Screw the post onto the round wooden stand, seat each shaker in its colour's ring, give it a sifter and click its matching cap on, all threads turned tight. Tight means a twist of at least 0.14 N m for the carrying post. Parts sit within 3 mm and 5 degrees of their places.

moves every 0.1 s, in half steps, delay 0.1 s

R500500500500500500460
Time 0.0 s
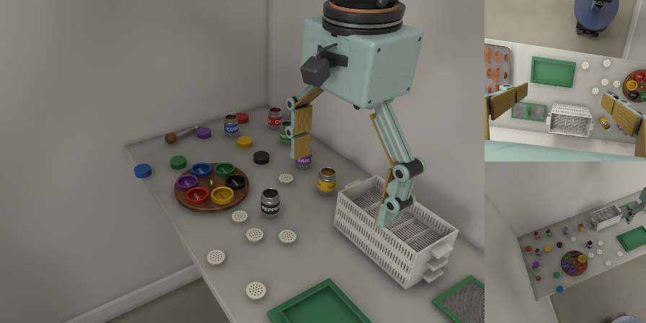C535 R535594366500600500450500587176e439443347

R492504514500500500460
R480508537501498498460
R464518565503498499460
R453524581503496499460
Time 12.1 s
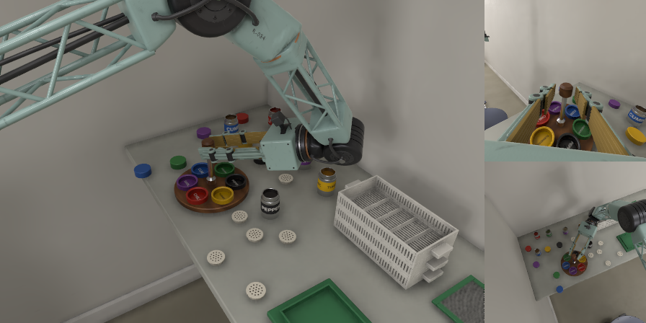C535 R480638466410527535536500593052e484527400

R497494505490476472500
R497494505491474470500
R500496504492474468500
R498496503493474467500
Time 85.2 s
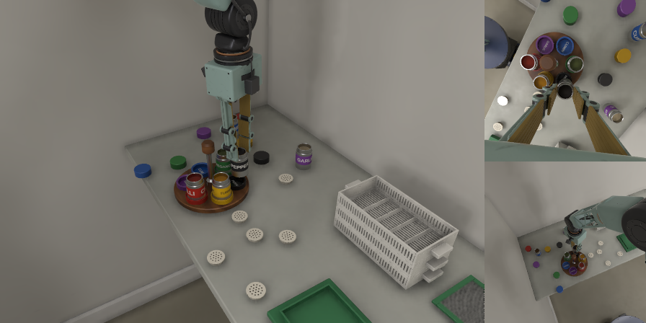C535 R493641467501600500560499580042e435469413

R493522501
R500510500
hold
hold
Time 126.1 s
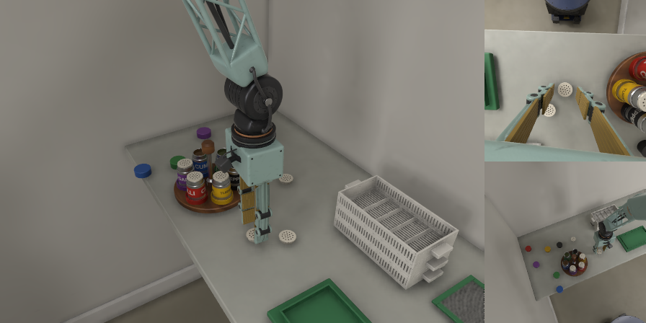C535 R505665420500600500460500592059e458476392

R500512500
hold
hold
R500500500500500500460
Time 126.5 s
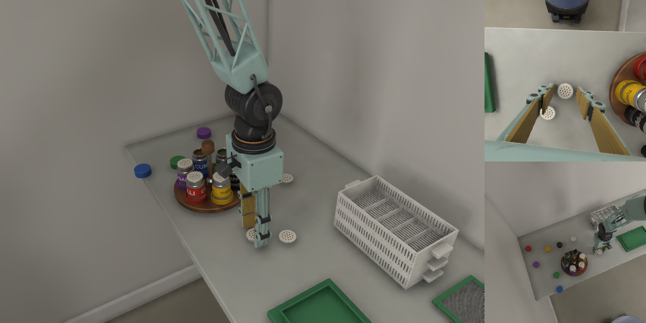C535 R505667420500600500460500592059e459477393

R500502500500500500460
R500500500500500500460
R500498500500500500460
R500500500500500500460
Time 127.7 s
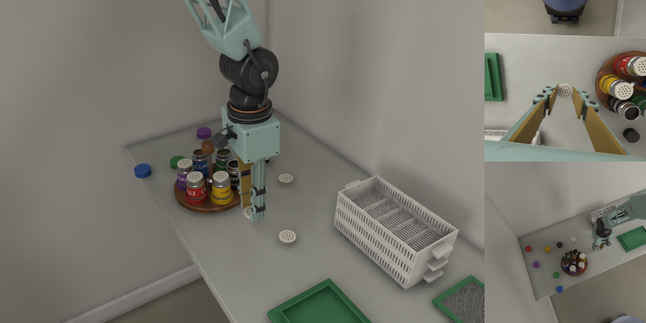C535 R502648427501600500460500592040e447465393

R477452599
R473464606
R474476609502500501500
R472482608
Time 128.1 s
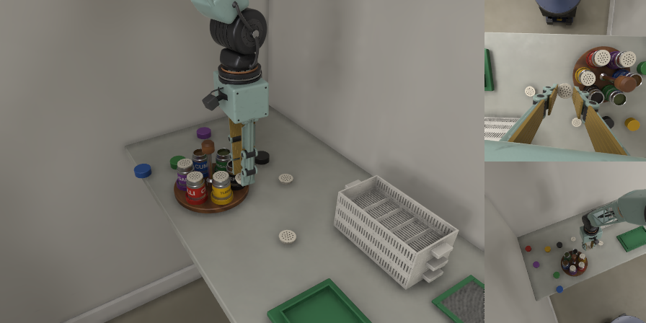C535 R497640448500600499460501592040e439464402

R475494598
R479506582
R487520557
R491528532
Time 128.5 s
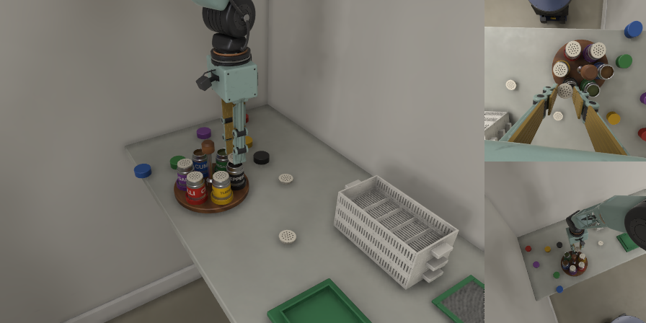C535 R493640466500600498460502592040e435468412

R498522512
hold
hold
hold
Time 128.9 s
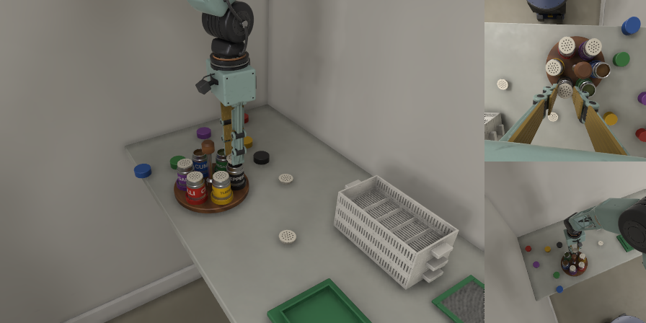C535 R493643467500600500460500592040e436470413

R501512498
R501522498
R503526499
R500518500
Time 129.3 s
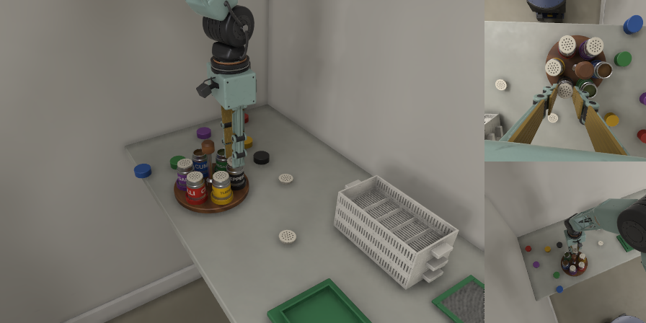C535 R493646467500600500460500592040e438472414

R500508500
hold
hold
R500504500500500500510
R500504500500500500509
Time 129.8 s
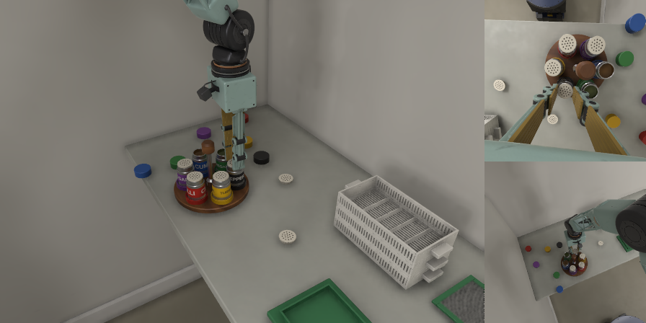C535 R493647467500600500460500592040e438472415

hold
hold
hold
hold
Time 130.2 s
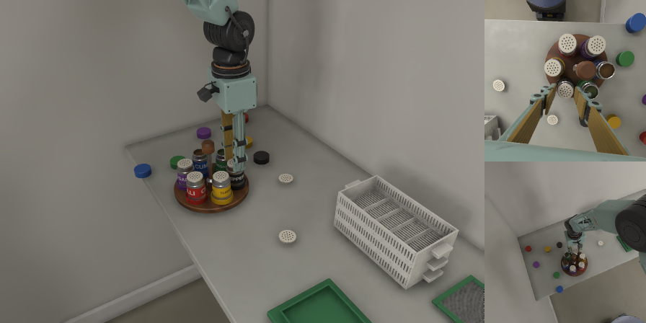C535 R493648467500600500460500592049e438473415

R501486498
R502464497
R506444490500500500510
R514438476
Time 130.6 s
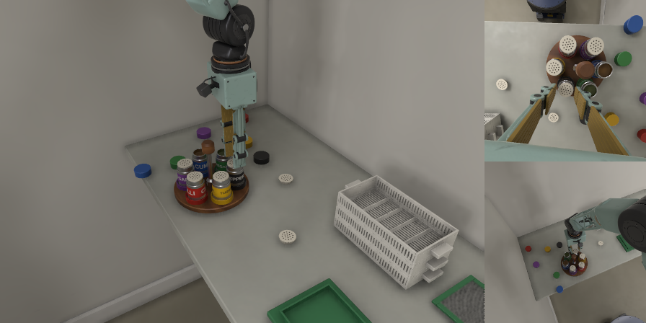C535 R493641466500600500460500592049e436469412

R527450460
R538472441
R546498429
R551520421
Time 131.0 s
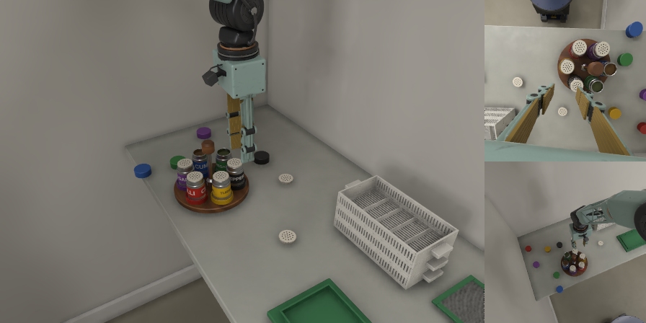C535 R500634455500600500460500592059e438464403

R552534419
R551540421
R551540421
R551540421
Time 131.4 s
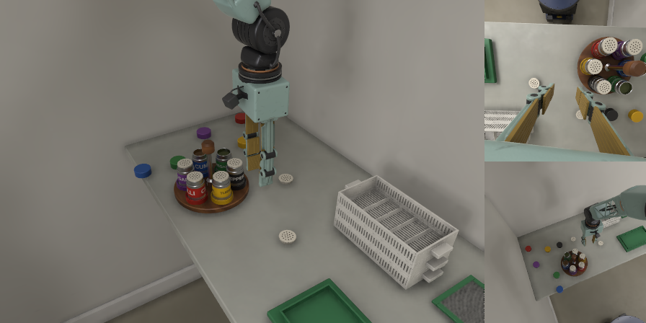C535 R511642439499600501460499592059e448468396

R549544420
R547548423
R542550432
R535550446
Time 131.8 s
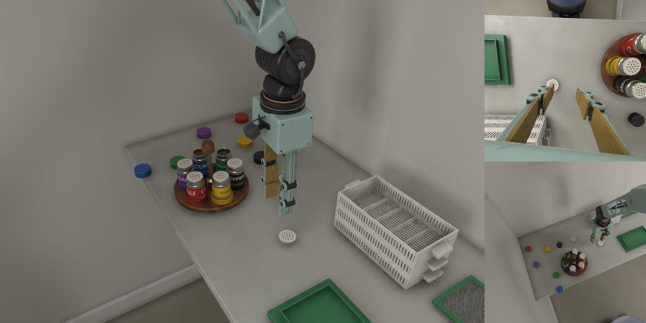C535 R521652423499600501460499592059e458474388

R525546463
R512540479
R506528490
R502512497
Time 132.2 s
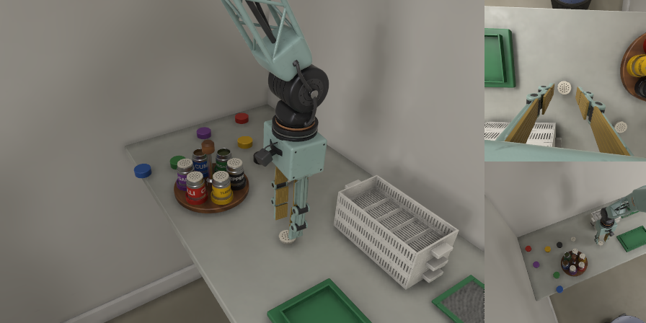C535 R524660418499600500460499592059e464479387

R500502500
hold
hold
R500516500
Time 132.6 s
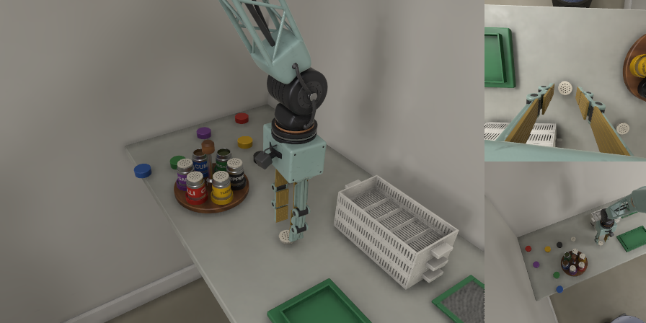C535 R524660418500600500460500592059e464479387

R498532499
R498536499
R500524500
R500510500
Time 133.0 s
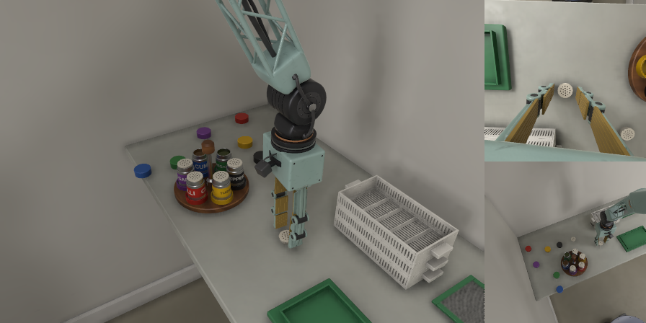C535 R524666417500600500460500592059e466483388

R500506500
hold
R500500500500500500460
R500500500500500500460
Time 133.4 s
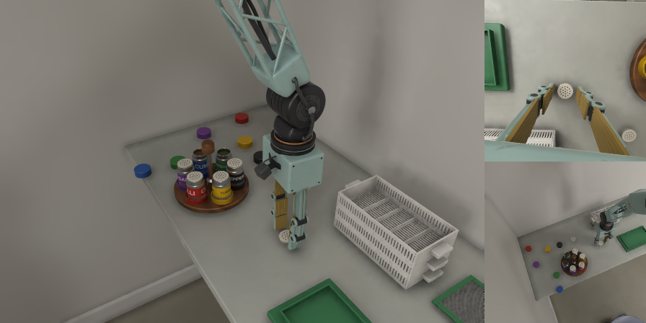C535 R524667417500600500460500592059e467484388

R500500500500500500460
R500500500500500500460
R500500500500500500460
R500500500500500500490
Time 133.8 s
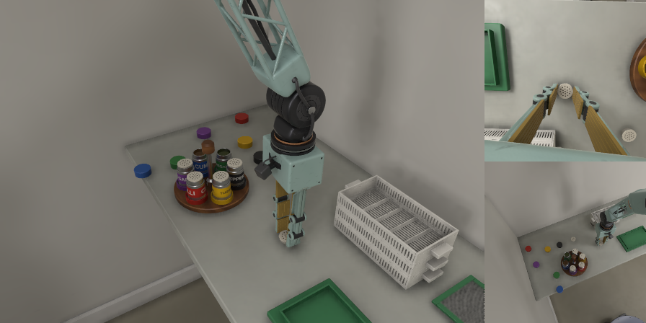C535 R524667417500600500460500592040e467484388

R500496500500500500490
R498476503500500500490
R495452509
R484432525
